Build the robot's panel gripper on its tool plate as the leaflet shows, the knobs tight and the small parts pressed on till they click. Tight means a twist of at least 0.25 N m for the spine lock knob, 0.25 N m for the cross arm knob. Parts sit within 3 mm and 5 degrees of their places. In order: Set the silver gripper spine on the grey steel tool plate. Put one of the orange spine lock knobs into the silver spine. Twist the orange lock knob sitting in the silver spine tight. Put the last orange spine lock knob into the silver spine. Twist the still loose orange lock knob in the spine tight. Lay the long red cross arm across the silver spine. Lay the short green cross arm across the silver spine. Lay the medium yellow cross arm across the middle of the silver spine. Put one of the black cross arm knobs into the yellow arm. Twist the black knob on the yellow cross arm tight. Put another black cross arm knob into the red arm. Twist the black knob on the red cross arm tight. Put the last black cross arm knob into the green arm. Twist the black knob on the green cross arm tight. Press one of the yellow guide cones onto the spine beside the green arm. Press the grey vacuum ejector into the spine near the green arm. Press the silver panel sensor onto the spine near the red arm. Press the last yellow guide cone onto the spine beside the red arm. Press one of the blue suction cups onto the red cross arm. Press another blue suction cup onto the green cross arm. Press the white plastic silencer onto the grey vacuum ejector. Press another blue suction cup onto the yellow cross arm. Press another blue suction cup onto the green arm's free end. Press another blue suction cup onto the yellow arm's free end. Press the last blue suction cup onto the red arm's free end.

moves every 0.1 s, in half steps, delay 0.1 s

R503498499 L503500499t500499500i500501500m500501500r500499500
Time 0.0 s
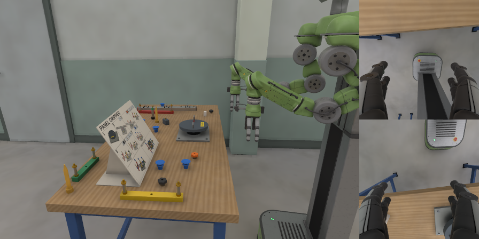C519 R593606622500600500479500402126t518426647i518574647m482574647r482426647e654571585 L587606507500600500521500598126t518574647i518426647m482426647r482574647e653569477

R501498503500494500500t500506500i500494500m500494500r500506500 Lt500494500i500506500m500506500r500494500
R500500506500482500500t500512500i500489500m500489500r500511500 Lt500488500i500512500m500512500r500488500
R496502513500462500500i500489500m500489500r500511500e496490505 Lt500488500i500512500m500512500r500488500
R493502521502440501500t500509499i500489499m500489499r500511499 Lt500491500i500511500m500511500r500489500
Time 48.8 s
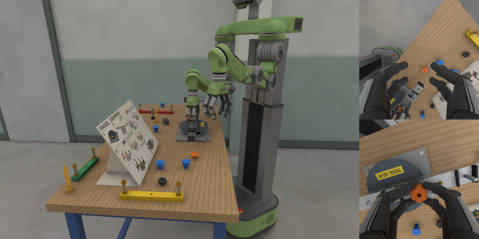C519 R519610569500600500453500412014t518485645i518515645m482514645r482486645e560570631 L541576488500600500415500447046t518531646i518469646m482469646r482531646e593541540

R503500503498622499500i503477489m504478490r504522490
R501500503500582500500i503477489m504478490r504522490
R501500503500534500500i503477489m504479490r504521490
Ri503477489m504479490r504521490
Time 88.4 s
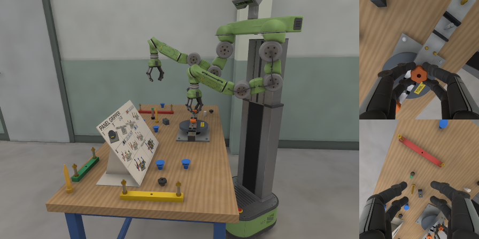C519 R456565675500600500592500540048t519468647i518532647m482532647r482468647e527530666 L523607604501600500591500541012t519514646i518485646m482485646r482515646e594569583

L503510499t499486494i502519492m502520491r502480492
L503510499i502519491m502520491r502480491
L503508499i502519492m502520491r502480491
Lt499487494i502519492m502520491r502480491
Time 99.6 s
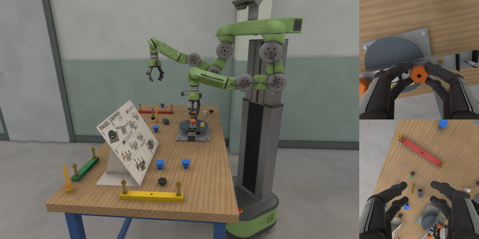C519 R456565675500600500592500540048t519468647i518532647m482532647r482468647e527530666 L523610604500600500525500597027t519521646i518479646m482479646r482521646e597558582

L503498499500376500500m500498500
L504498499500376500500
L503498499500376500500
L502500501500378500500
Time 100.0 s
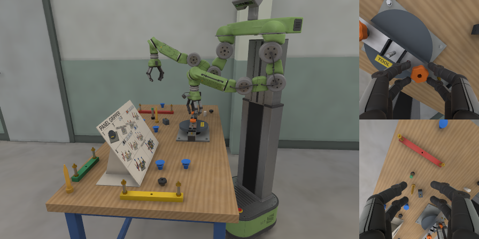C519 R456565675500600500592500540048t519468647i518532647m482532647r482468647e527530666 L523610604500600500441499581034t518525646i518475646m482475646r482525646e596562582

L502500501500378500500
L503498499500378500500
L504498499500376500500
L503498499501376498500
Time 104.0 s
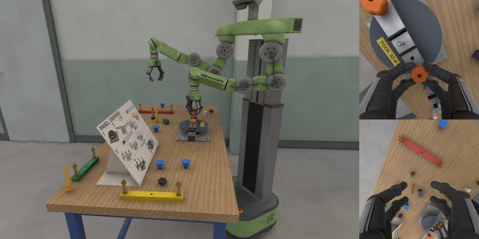C519 R456565674500600500591500540048t519468647i518532647m482532647r482468647e527530666 L523611604500600500427500568013t520514644i518484645m482488644r482513644e596561582

L501498498500626500500i501529485m501523488r501475487e496500501
L501498498502628501500i501529485m501523488r501475487e496500499
L501498498502628501500i502529486m502523488r502475487e498498499
L501498498500626500500i502529485m502523488r502475487
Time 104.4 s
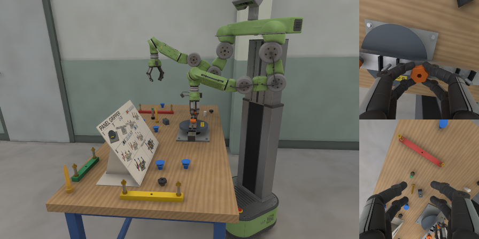C519 R456565674500600500591500540048t519468647i518532647m482532647r482468647e527530666 L523611604500600501507499600013t520514644i518484645m482488644r482513644e596561582

Re498498499 L502498501500626500500i502529485m502523488r502475487e497494501
L502498501500594500500t497484492i502530484m502523488r502475487
L502498501500548500500i502529485m502523488r502475487
Li502529485m502523488r502475487
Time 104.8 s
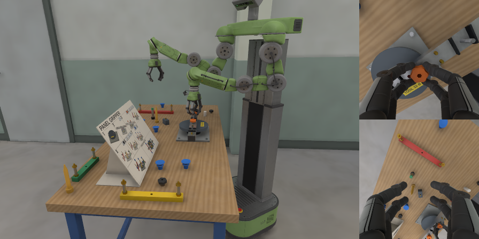C519 R456565674500600500592500540048t519468647i518532647m482532647r482468647e527530666 L523611604500600500573500568014t520514644i518484645m482488644r482513644e596560582

Li502530484m502523488r502475487
Lt498484492i502529485m502523488r502476487
Lt499492497i501515494m501511495r501488495
Lt500501500i500500501m500501500r500499500
L504498501500496500500i500499500m500499500r500501500
L504498501500494500500t500501500i500499500m500499500r500501500
L502498501500464500500t499502500i500499500m500499500r500502500
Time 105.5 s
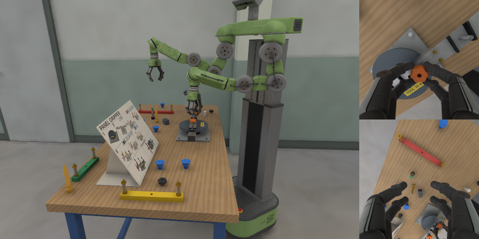C519 R456565674500600500592500540048t519468647i518532647m482532647r482468647e527530666 L523611604500600500574500567017t520516645i518483646m482486645r482514645e596560582

L502498501500420500500t499503500i500498500m500498500r500503500
L502498501500386500500t499507501i500495500m500492501r500508501
L502500501500376500500t499508501i500493500m500490501r500510501
L502500501500376500500t499506501i500495500m500490500r500510501
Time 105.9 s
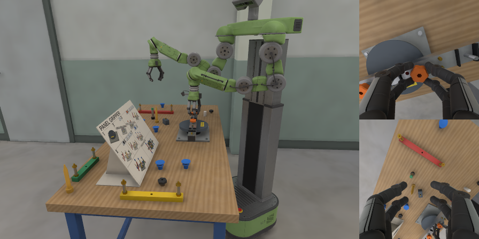C519 R456565675500600500592500540048t519468647i518532647m482532647r482468647e527530666 L523610604500600500536500593023t519519645i518480646m482482646r482518645e596562582

L503498499500378500500t499502501i500498501m500495501r500505501
L505498497500376500500m500499501r500501501
L505500497500376500500m500501500r500498500
L503500499500378500500r500498500
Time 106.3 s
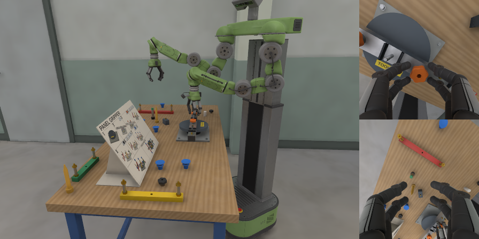C519 R455565675500600500592500540048t519468647i518532647m482532647r482468647e528530666 L523610604500600500451500587033t518525646i518475647m482474647r482526647e595567582

L502500501500378500500m500501500
L502498501500378500500e495504503
L503498499498376499500e497494501
L504498499501376498500
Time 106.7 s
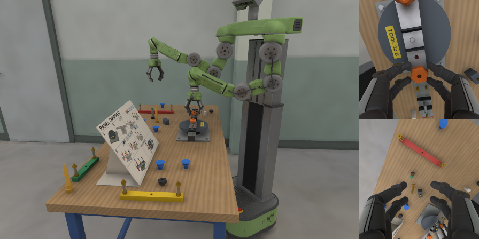C519 R455565675500600500592500540048t519468647i518532647m482532647r482468647e528529666 L523610604499600500400499507033t518524647i518476647m482475647r482524647e594570583

L504500499500378500500e495504503
Re498502499 L503498499500378500500e497496501
L503500499500378500500
L503500499500376500500
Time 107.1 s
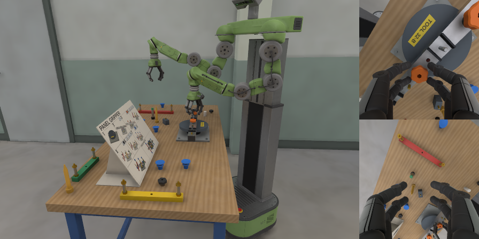C519 R456565675500600500592500540048t519468647i518532647m482532647r482468647e528530666 L523610604500600500430500428033t518524647i518476647m482475647r482524647e594571583

L502498501500376500500
L502498501500378500500
L503500499500378500500
L503498499500378500500
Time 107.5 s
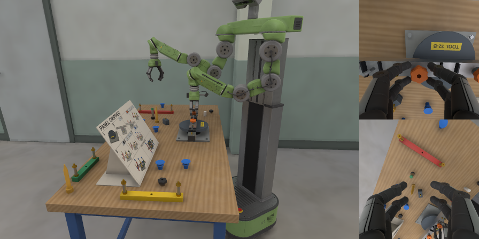C519 R456565675500600500592500540048t519468647i518532647m482532647r482468647e528530666 L523611604500600499500499400033t518524647i518476647m482475647r482524647e593574583

L503498499500378500500
L503498499500378500500
L504500499502376501500i500501500m500501500
L504500499502376501500t500494500i500505500m500506500r500495500
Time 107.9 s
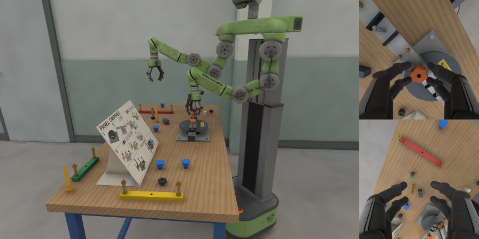C519 R456565675500600500592500540048t519468647i518532647m482532647r482468647e528530666 L523610604500600499583499444033t518524647i518476647m482475647r482524647e592576583

L503498499500378500500t500490500
L503498499500400500500t500495500i500505500m500506500r500495500
L503498499500432500500t500495500i500506500m500506500r500495500
L503500499500496500500t500501500i500505500r500495500
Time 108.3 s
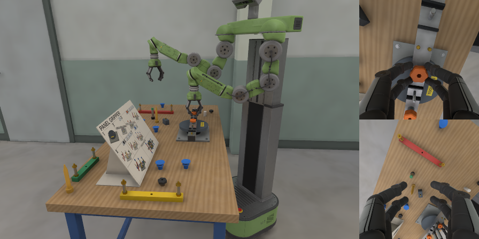C519 R456565675500600500592500540048t519468647i518532647m482532647r482468647e528530666 L523611604500600500598500518021t518518647i518481647m482481647r482520647e592576583

L503498499500566500500t500498499i500502499m500503499r500499499
L504500499500610500500t500490496i500513494m500514494r500487495
L504498499502624501500t500482492i500523489m500522489r500478490
L504498499502624501500t500482492i500526488m500524488r500476489
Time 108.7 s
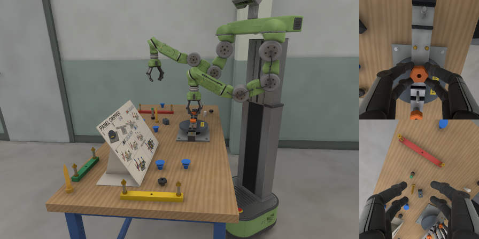C519 R455565675500600500592500540048t519468647i518532647m482532647r482468647e528530666 L523611604501600500598499482018t518517646i518483646m482484646r482517646e593574583

L504498499500624500500i500525488
L504496501499624502500r500480490
L504496501499624502500t499486494i500523489m500522490r500480491
L504496499500624500500r500481491
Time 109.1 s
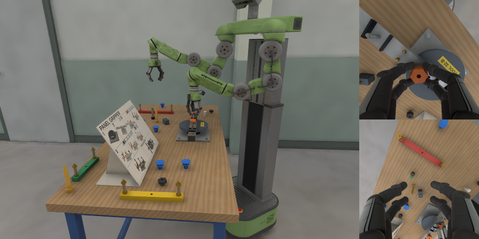C519 R455565675500600500592500540048t519468647i518532647m482532647r482468647e528529666 L523611604500600500548499412014t519514645i518484646m482486645r482514645e594570583

L504496499500624500500
L504496499500624500500t499487494i500522490m500521491
L504496499502626501500m500520491r500481492
L504496499502624501500r500482492
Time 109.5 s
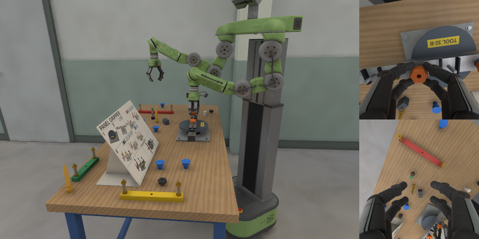C519 R455565675500600500592500540048t519468647i518532647m482532647r482468647e528529666 L523611604500600499463499407014t519514645i518484646m482486646r482514645e595566583

L504496499500624500500
L504496499499624502500
L505496497499624502500
L505496497502624501500e501494498
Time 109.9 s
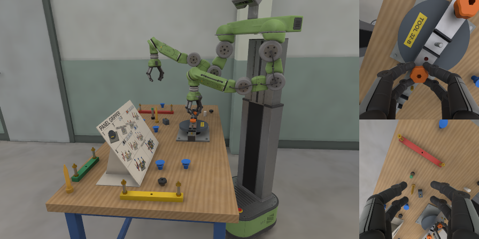C519 R455565675500600500592500540048t519468647i518532647m482532647r482468647e528529666 L523611604500600500405500470014t519514645i518484646m482486646r482515645e596562582

L503496497500624500500
L503496499500624500500e496502501
L503496499499624502500
L503496499502624501500
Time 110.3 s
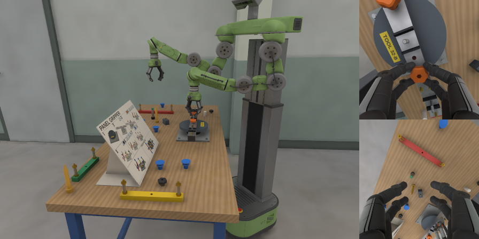C519 R456565675500600500592500540048t519468647i518532647m482532647r482468647e528530666 L523611604500600500422500563014t519515645i518485646m482486646r482515645e597561582

L503496499500626500500t499486494r501480491
L503496499500624500500
L503496499501624503500
L503496499502626501500
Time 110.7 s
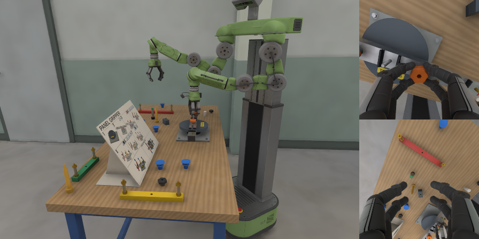C519 R456565674500600500591500540048t519468647i518532647m482532647r482468647e527530666 L523611604500600500489500599014t519514646i518485646m482486646r482515645e597558582

L503496499500624500500
L503496499500594500500
L504496499500546500500
Le496546501
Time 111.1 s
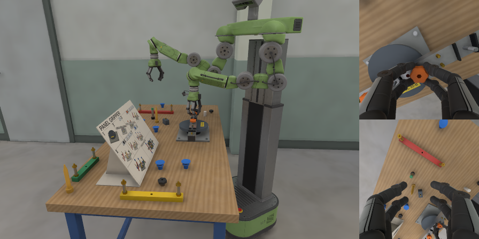C519 R455565675500600500592500540048t519468647i518532647m482532647r482468647e527530666 L523611604501600500568499574014t519515646i518485646m482486646r482515645e597555582

Lt499491496i501514494m501512495r501488495
Lt499490496i501516493m501513494r501487494
Lt499491496i501515494m501512495r501488495
Li501516494m501514495r501487495
Lt499490496i501516493m501514494r501486494e496544501
L504494499
Le496544501
Lt499489496i501518493m501516494r501485494e496544501
L504494499501502503500t499487495i501520491m501518492r501483493
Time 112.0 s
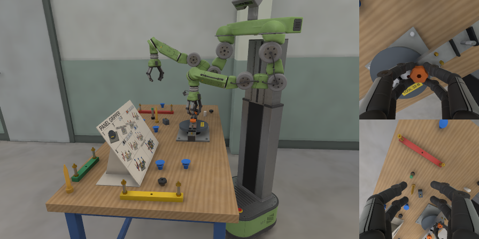C519 R455565675500600500592500540048t519468647i518532647m482532647r482468647e528530666 L523611604501600500568499573015t519515646i518484646m482485646r482515645e597555582

Lt500493497i501512495m501510496r501490496
L504496499500500500500t500498499i500503499m500503499r500497499e496506501
Lt500501500i500499500m500499500r500501500
L503496499500496500500t500502500i500499500m500499500r500501500
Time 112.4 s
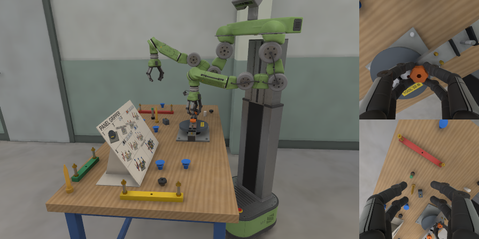C519 R455565675500600500592500540048t519468647i518532647m482532647r482468647e528530666 L523611604500600500569500573016t519515646i518484646m482485646r482515645e597556582

L503496499500484500500t500502500i500499500m500499500r500502500
L504496499500444500500t500502500i500498500m500498500r500502500
L504498499500404500500t500506500i500494500m500493500r500506500
L504500499500382500500t499506500i500493500m500492500r500507501
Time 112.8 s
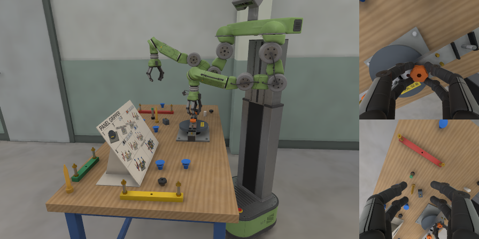C519 R456565675500600500592500540048t519468647i518532647m482532647r482468647e527530666 L523610604500600500556500583021t519518646i518481646m482482647r482518646e597557582

L503500497500378500500i500494500
L503500499500378500500i500498500m500497500
L503500499500380500500
L502498501500380500500
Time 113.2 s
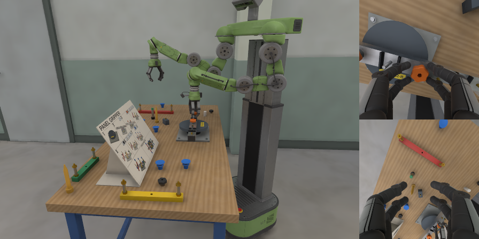C519 R456565675500600500592500540048t519468647i518532647m482532647r482468647e527530666 L523611604500600500474499597033t518524646i518475646m482475647r482524647e597561582

L503498499500380500500
L503500499501380498500
L503500499501380498500
L503498499500380500500
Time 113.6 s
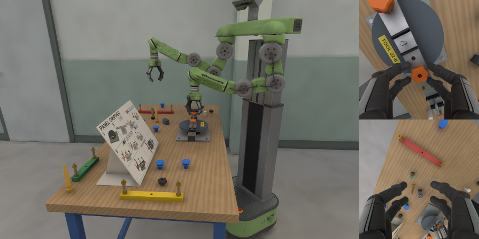C519 R456565675500600500592500540048t519468647i518532647m482532647r482468647e527530666 L523611604500600500410499544033t518524646i518475646m482475647r482524647e596566582

L504498499498378499500
L504498501498380499500
L502500501500380500500e495504503
L503500499500378500500e498496499
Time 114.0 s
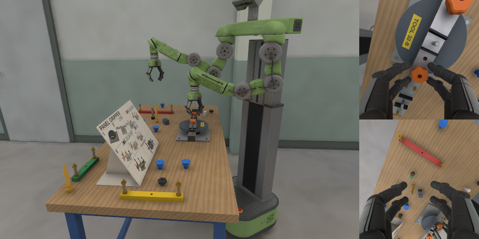C519 R456565675500600500592500540048t519468647i518532647m482532647r482468647e527530666 L523610604500600499413499451033t518524646i518475646m482475647r482524647e594571583

L503500497501378498500
L503500499500380500500e494504500
L502498501500380500500
L504498501500378500500
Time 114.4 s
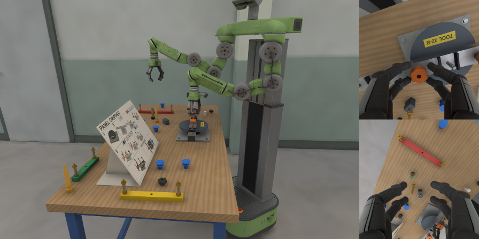C519 R456565675500600500592500540048t519468647i518532647m482532647r482468647e527530666 L523611604500600499480499402033t518524646i518475646m482475647r482524647e594571583

L503498499500378500500
L503498499500380500500
L503498499500380500500
L503498499500378500500
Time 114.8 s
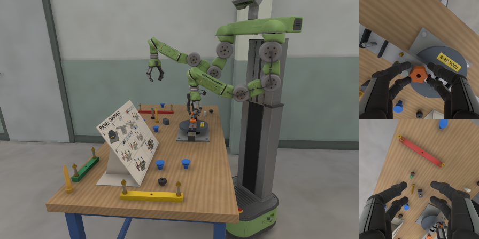C519 R456565675500600500592500540048t519468647i518532647m482532647r482468647e527530666 L523611604500600499553499415033t518524646i518475646m482475647r482524647e593574583

L503500499500378500500t500498500i500503500m500503500r500496500
L504498499500380500500t500492500i500509500m500509500r500491500
L504498499500388500500t500489500i500512500m500512500r500488500
L504498499500416500500t500497501i500502500m500503500r500498500
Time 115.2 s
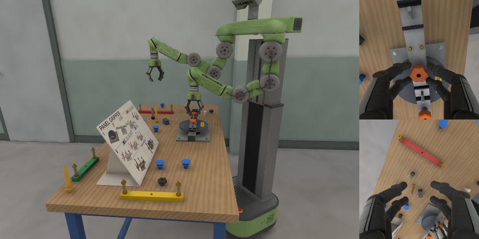C519 R456565675500600500592500540048t519468647i518532647m482532647r482468647e528530666 L523610604501600500600499495024t518520646i518480647m482479647r482519647e592575583

L503500499t500495498i500511496m500510496r500489496
L503500499500528500500t500485492i500525488m500525488r500476488
L503500499501584503500t500483491i500527487m500527487r500474487
L504498499501612503500t500482491i500528485m500527486r500474486
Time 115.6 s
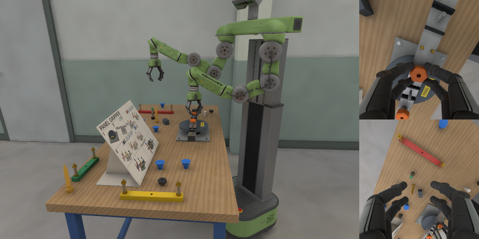C519 R455565675500600500592500540048t519468647i518532647m482532647r482468647e528530666 L523611604501600500599499513017t518516646i518483646m482484646r482514646e592575583

L504496499500618500500t500480490i500531483m500529484r500471484
L504496499500618500500t499478488i500534480m500532481r500469482
L504496499500616500500
L504496499499616502500
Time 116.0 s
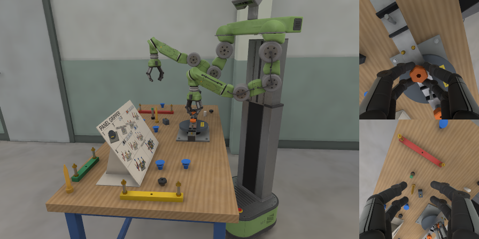C519 R455565675500600500592500540048t519468647i518532647m482532647r482468647e528530666 L523611604501600500578499437014t519514645i518484645m482486645r482512645e594572583

L506496500499618502500t499479489
L506496500500618500500
L506496500500616500500
L506496500500616500500m500532481r500469481
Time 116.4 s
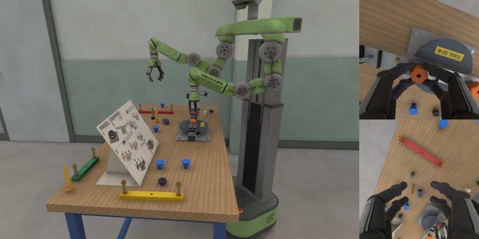C519 R455565675500600500592500540048t519468647i518532647m482532647r482468647e528530666 L523611604500600499506499400013t520514644i518485645m482486645r482512645e595568583

L507496498500618500500
L507496498500618500500
L507496498500616500500
L505496497500616500500
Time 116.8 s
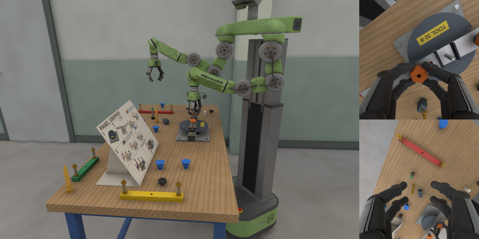C519 R455565675500600500592500540048t519468647i518532647m482532647r482468647e528530666 L523611604500600500424500435011t520513644i518485645m482487645r482513645e596564582

L505496497500618500500
L505496497499616502500e500494500
L505496497499616502500e498502499
L505496497500618500500
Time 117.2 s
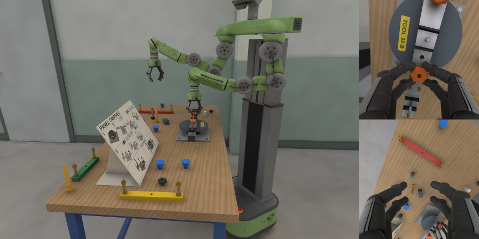C519 R455565675500600500592500540048t519468647i518532647m482532647r482468647e528530666 L523611604500600500401500512011t520513644i518486645m482487644r482513645e597562582

L503496497500616500500e496496499
L503496497500604500500e496500501
L503496497500590500500
L503496497500574500500
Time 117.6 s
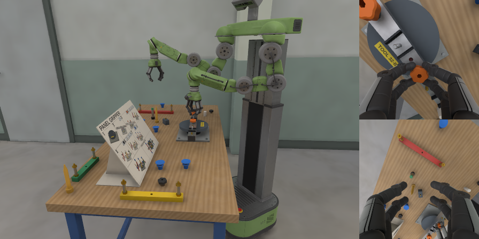C519 R456565675500600500591500540048t519468647i518532647m482532647r482468647e528530666 L523611604500600500432500573011t521513644i518486645m482487644r482513645e597562582

L503496497499556502500
L503496499499532502500
hold
hold
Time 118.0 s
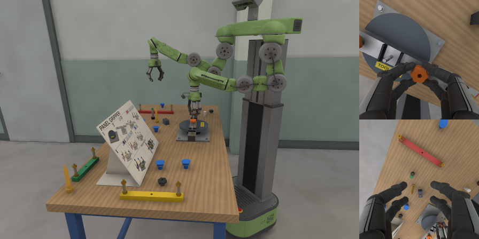C519 R456565675500600500592500540048t519468647i518532647m482532647r482468647e527530666 L523611604500600500466500594011t521512644i518486645m482488644r482513645e597560582

L503494499500502500500
hold
hold
L503496499500520500500
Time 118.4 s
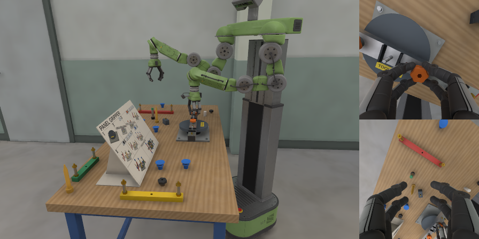C519 R455565675500600500592500540048t519468647i518532647m482532647r482468647e527530666 L523611604500600500466500594011t521512644i518486645m482488644r482513645e597560582

L503496499500540500500
L503494499500562500500
L503494499502576501500
L503496499502576501500
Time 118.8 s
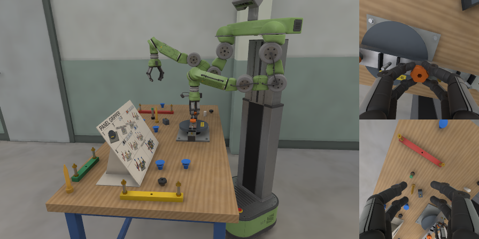C519 R456565674500600500592500540048t519468647i518532647m482532647r482468647e527530666 L523611604500600500495500600010t522511644i518485645m482489644r482513645e597559582

L502496501500562500500
L503494503499538502500t495485491m500526483
Li500532482m500523485e491536503
hold
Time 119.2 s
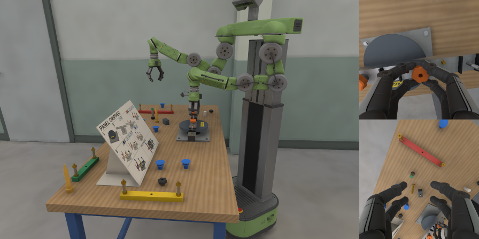C519 R456565674500600500591500540048t519468647i518532647m482532647r482468647e527530666 L523611603500600500530500596006t525508642i518486645m482494642r482513645e597557582

Lt493488493i500531483m500521487r500469483
L504498501500500500500
hold
hold
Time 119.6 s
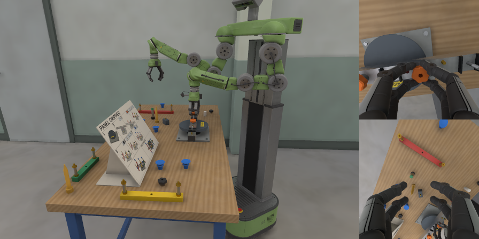C519 R456565674500600500592500540048t519468647i518532647m482532647r482468647e527530666 L523611603500600500529500596006t525508643i518486645m482494642r482513645e598557582

hold
Lt494487493i500530484m500520487r500470483
Lt494491495i500524488m500514491r500476488
Lt495503500i500507497m500498499r500494497
Lt495515503i500492501m500483503r500509501
Lt495518503i500489502m500480504r500513502
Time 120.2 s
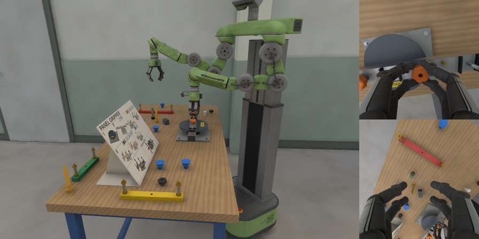C519 R456565674500600500592500540048t519468647i518532647m482532647r482468647e527530666 L523611603500600500529500596012t524512644i518484645m482492643r482514645e598557582

Lt496516503i500489502m500479504r500514502
Lt497509501m500488502
L503500497t498502500i500497500m500497500r500503500
Lt499498500i500500499m500502500
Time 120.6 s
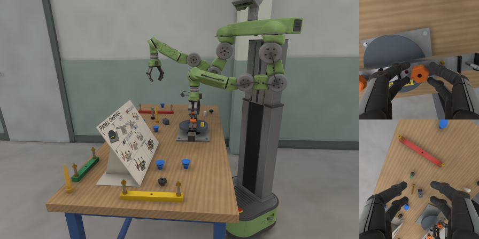C519 R455565675500600500592500540048t519468647i518532647m482532647r482468647e527530666 L523611604500600500530500595040t518529647i518473647m482471647r482527647e597557582

Lt500497500i500501500r500499500
Lr500499500
hold
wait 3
L503500499500502500500
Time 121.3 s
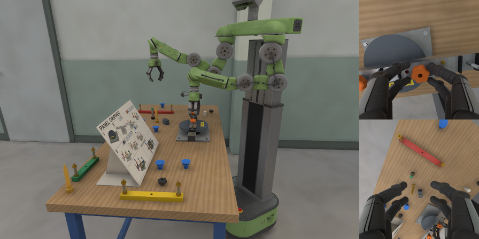C519 R456565675500600500592500540048t519468647i518532647m482532647r482468647e527530666 L523611603500600500530500595036t518526647i518474647m482474647r482526646e597557582

L503500499502504501500
L503500499
hold
hold
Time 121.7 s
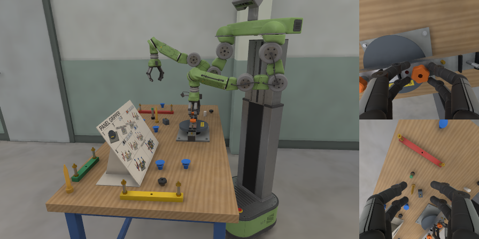C519 R456565675500600500592500540048t519468647i518532647m482532647r482468647e527530666 L523612603500600501532499595036t518526647i518474647m482474647r482526646e598557581

R503508505500494500500 L502482501498500499500
R503522511500484500500e497506503 L501464503e488496505
R500544525498472499500e501502504 L502446494498496499500e487496502
R499564537499460502500 L502440480500488500500t500503500i500497500m500497500r500502500
R495582551499450502500e505524510 L498438447500470500500t500506500i500494500m500494500r500506500e488492486
